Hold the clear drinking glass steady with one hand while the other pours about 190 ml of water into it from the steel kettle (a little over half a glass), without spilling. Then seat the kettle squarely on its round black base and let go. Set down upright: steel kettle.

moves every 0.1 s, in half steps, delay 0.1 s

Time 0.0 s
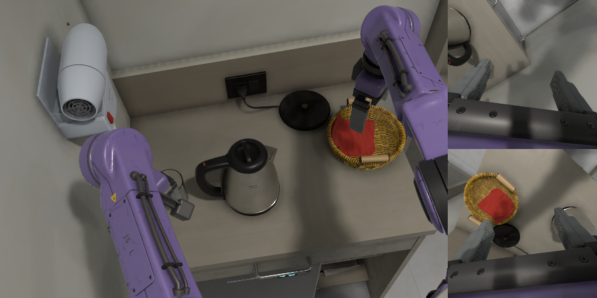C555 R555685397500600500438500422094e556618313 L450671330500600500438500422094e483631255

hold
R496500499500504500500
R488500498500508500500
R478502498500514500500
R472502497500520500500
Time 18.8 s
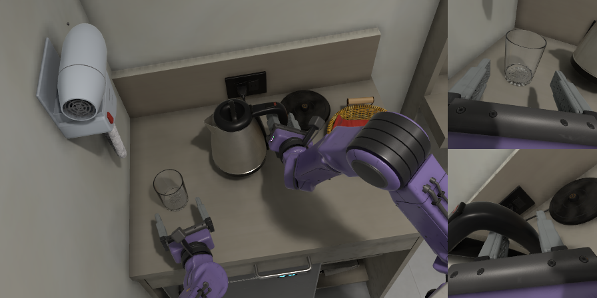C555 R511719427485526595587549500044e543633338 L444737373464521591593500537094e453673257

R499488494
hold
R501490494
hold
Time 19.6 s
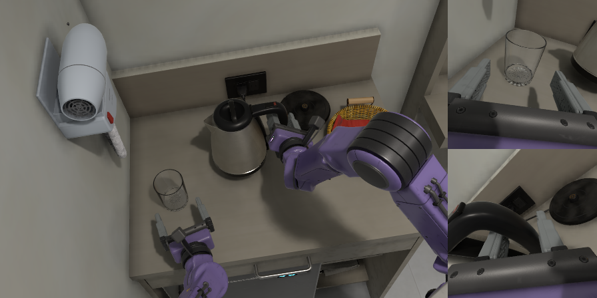C555 R511719427485526595588548500044e543632337 L444737373464521591593500537094e453673257

R486476487502488502500
R481470482504484499500
R476464479506480491500
R470462476507478485500 L499500504
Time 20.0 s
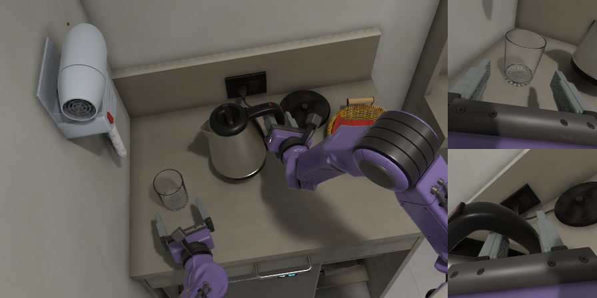C555 R507715425477525594590541511044e545630335 L445737373464521591593500537094e453673257

R464458475508480479500 L495504513
R458458473509484477500 L488512530
R454456473509488475500e496490460 L481520545
R448458473509492475500e501492476 L476524558
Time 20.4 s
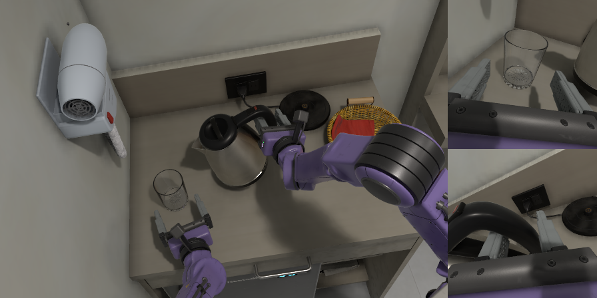C555 R500709420472525593595521523044e543628327 L443739378464521591593500537094e455678260

R446458475511496474500e506492489 L475524564
R446460475513498474500e503498496 L477520563
R450462476511498474500e502500500 L479516553
R460468478511496474500e505498507 L484508540
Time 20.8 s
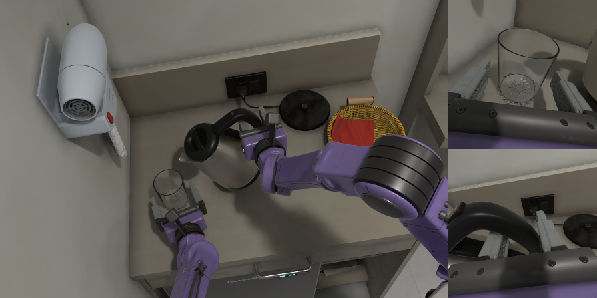C555 R490703417476523594597497525044e542628324 L438743390464521591593500537094e463689267

R471474482509496473500e509498514 L489504524
R478478486509494473500e506500511 L496500511
R482478490509494473500e506500511 L499498504500500500477
R484476491509494475500e503498505
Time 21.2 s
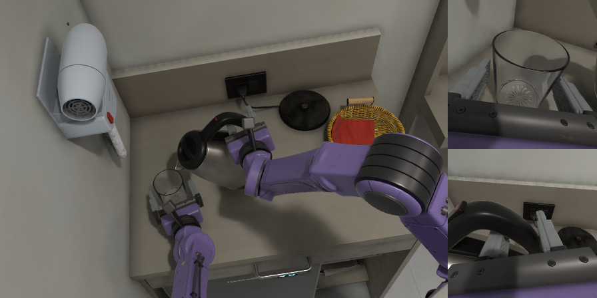C555 R486700415478521595594477527043e542628325 L437744394464521591593500537090e466693269

R486476489507496475500e502498500 L500496498
R488478489506496479500e504498499
R490478490505496483490e507498505 L501496496500500500493
R495482493504498489500e509498514 L501496496500500500504
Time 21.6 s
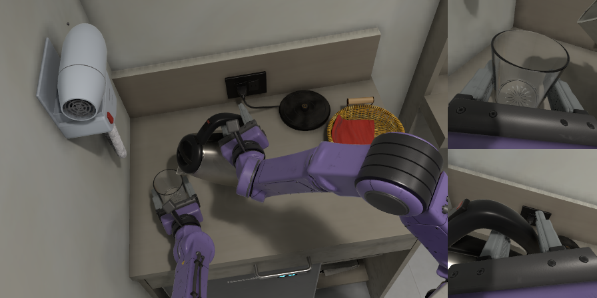C555 R483697414479520596587458527040e543627325 L436744394464521591593500537076e466693270

R497486495502498492490e511496516
R499490496500500498490e507498514
R501490496500500502490
R503492495499500504490 L502496498
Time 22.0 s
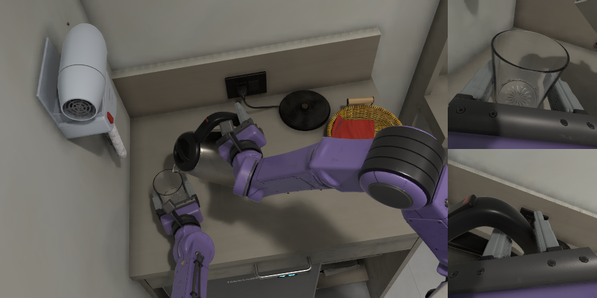C555 R482696414480520596584454527036e544627327 L436744394464521591593500537076e466693270

hold
hold
R501492496
hold
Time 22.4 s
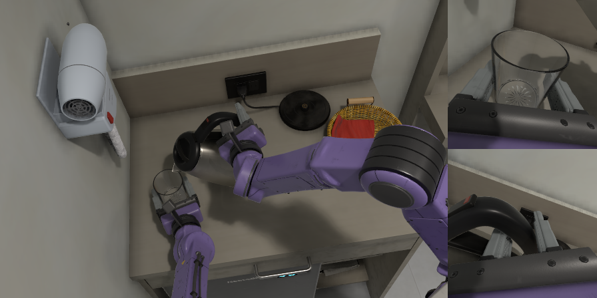C555 R482696413480520596584454527036e544627327 L436744394464521591593500537077e466693270

hold
hold
hold
L503494495
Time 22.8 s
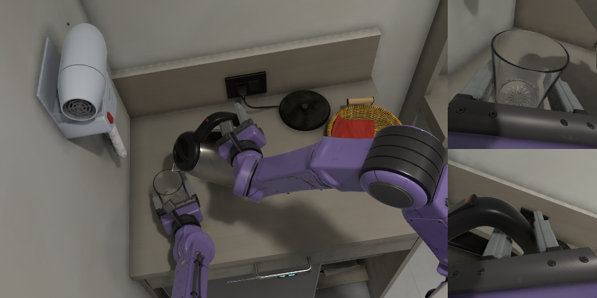C555 R482696413480520596584454527036e544627327 L436744394464521591593500537077e466693270

L503492495
hold
hold
hold
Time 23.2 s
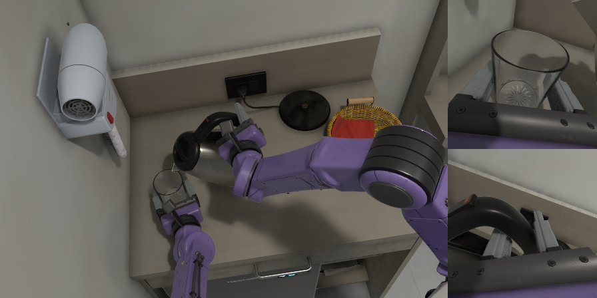C555 R482696413480520596584454527036e544627327 L437744393464521591593500537077e466693269

R501492496500500502500
R501492496500498500500
R499492494501498496500
R497490493502498492500
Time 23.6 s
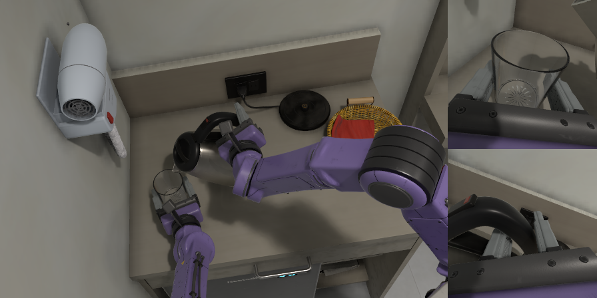C555 R482696413480520596583452527036e544627327 L437744393464521591593500537077e466693269

R495490493502500488500
R493490493504500489500
R491490492504498489500
R491488492505498487500
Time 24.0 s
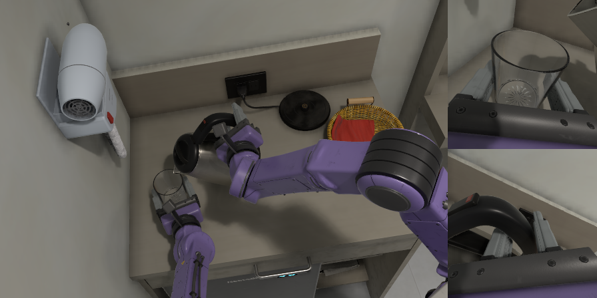C555 R480696413481519596578443527035e542628326 L437744393464521591593500537077e466693269

R493488493503498486490
R493488493503498486500
R493488493504498489500
R493490493505498487500
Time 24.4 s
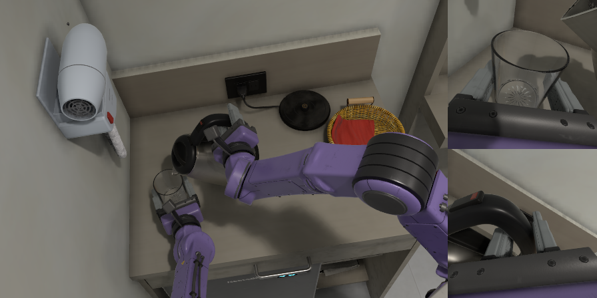C555 R478695412482519597571435526033e541628325 L437744393464521591593500537077e466693269

R493490493505498487500
R493490493503498486490
R494488491503500486500e500504508
R494488491503500486500e503504517
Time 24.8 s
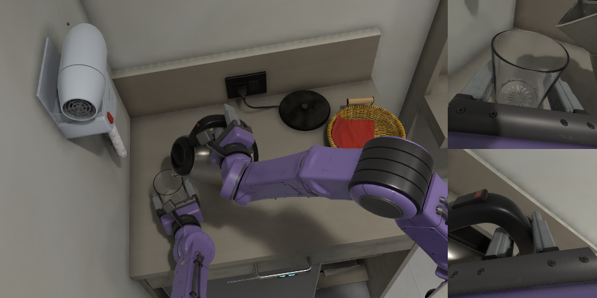C555 R477695412483518597565428525031e540629325 L437744393464521591593500537077e466693269

R493490493505498487500e504504519
R493488495505498487500e502502519
R489482492505498487490e500504510
R486476489505500487500e496504501
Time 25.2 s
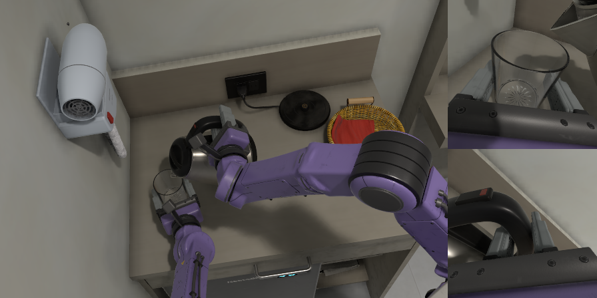C555 R475694411484517597557421523029e541630328 L437744393464521591593500537077e466693269

R484476487505500487500e493504495
R484476487506500491500e493504495
R490480490504500493500
R493482493503500495500
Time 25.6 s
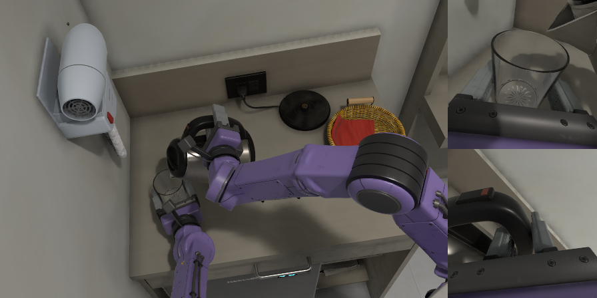C555 R472691410486515598550416520029e540630327 L437744393464521591593500537077e466693269

R495484495503500495500
R495484493503498495500
R493486493503498495500
R493484493503500496500
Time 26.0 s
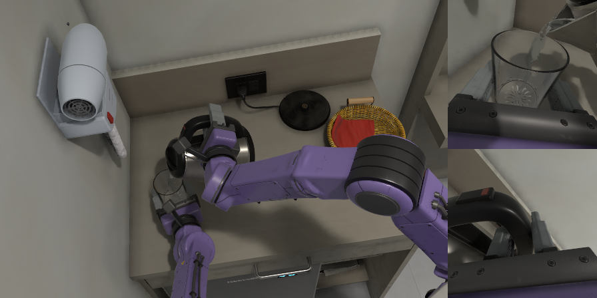C555 R471690409486514598545413519029e539631327 L437744393464521591593500537077e466693269

hold
hold
hold
hold
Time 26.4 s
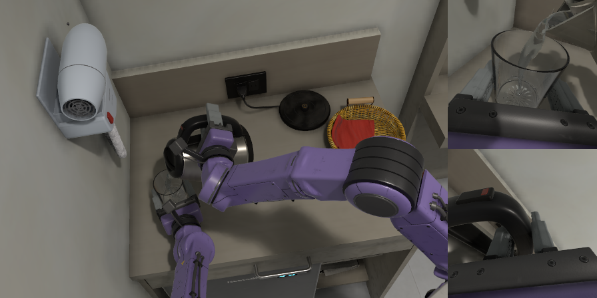C555 R470689409486514598544412518029e539631326 L437744393464521591593500537077e466693269

hold
hold
hold
R499488494502500498500
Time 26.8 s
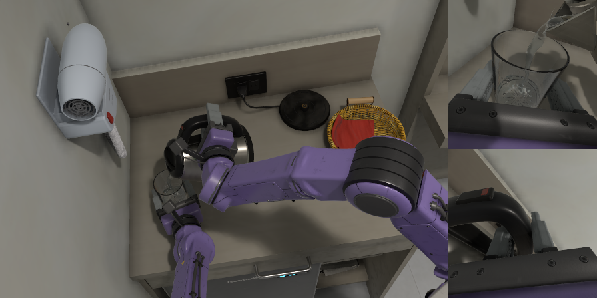C555 R470689409486514598544412518029e539631326 L437744393464521591593500537077e466693269

R495486493503500496500
R493486493503500495500
R493486493503500495500
R495486493
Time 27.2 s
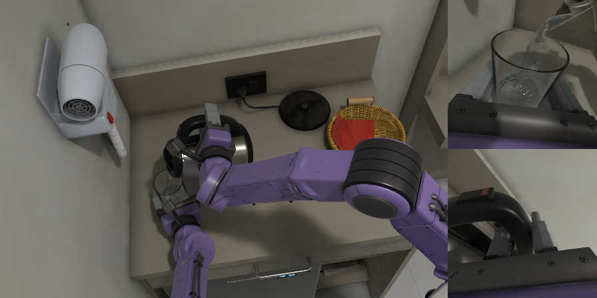C555 R469688409487513598541410517029e538632326 L437744393464521591593500537077e466693269

R495486493501500496500
R497488493501500496500
hold
R501492496502500498500e501500506
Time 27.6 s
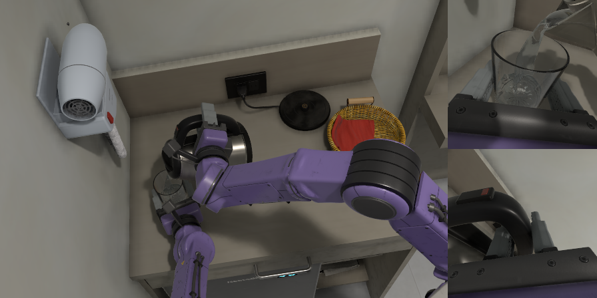C555 R468687408487513598539409517029e538632326 L437744393464521591593500537077e466693269

R501490496e503500515
Re506500520
R499490496500498498500
Re504502513
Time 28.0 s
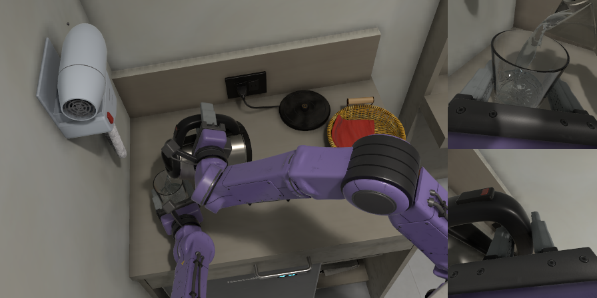C555 R467687408487512598538409516029e539632328 L437744393464521591593500537077e466693269

R501492494
R503492495
hold
hold
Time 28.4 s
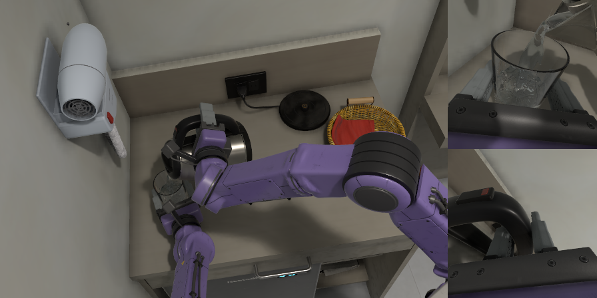C555 R467687408487512598537409516029e539632329 L437744393464521591593500537077e466693269

hold
hold
R499490496502500498500
R497488493503500496500
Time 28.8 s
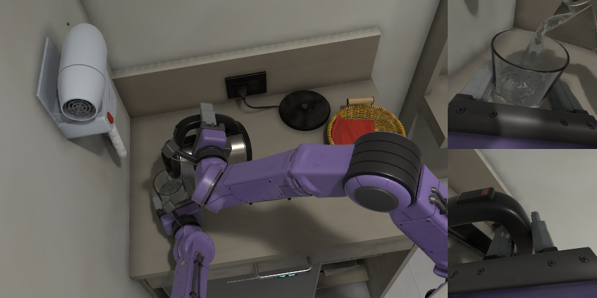C555 R467687408487512598537409516029e539632329 L437744393464521591593500537077e466693269

R495488493503500495500
R497488493
R499488494502500498500
R499490494502500498500
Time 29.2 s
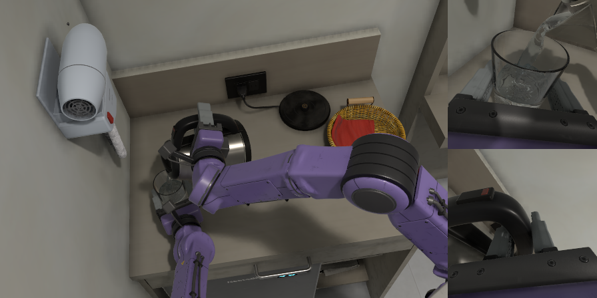C555 R466686408487511599535408515029e538632328 L437744393464521591593500537077e466693269

R499490494
R499490496501500496500
hold
R501490496
